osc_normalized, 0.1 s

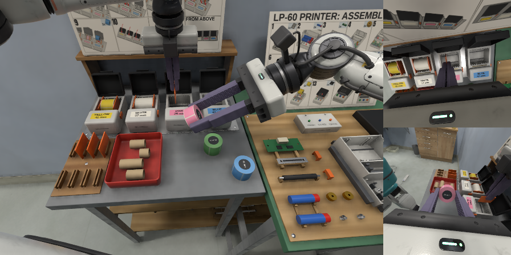R 420 66 149, -24 83 -50, 96 28 0, 49. L 581 164 105, 8 2 -100, 28 -96 0, 2. Base. Head 12 49. Camera 147 17 427, 65 14 -75, 21 -98 0

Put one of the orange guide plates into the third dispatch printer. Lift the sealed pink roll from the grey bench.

[0.000, 0.000, 0.000, 0.000, 0.000, 0.000, 0.38, 0.000, 0.003, -0.045, 0.000, 0.000, 0.000, 0.99, 0.000, 0.000, 0.000, 0.000, 0.000]
